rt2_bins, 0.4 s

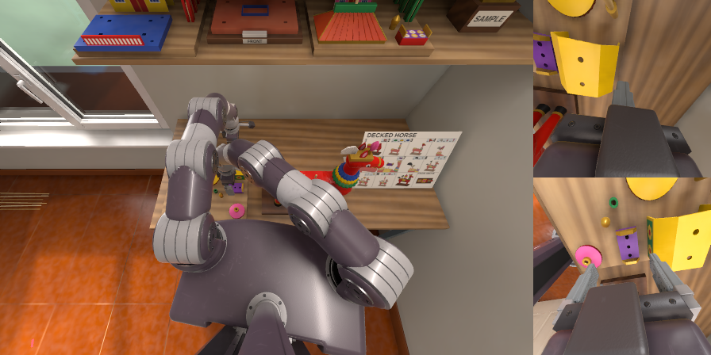R 370 231 138, 1 0 -100, 99 16 1, 94. L 569 263 138, 1 1 -100, 98 17 1, 0. Base. Camera 6 13 958, 45 8 -89, 17 -99 0

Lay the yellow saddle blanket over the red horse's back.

0 129 129 123 128 128 130 0 128 129 123 128 128 128 254 128 128 128
